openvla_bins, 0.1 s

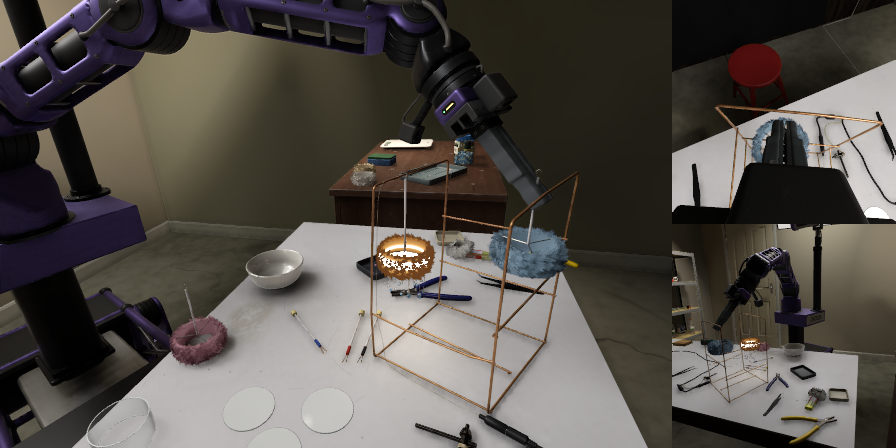R 216 -31 384, 51 84 -19, -74 31 -60, 1. Camera 365, -7 -92 -38

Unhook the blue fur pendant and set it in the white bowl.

125 119 128 128 128 128 0
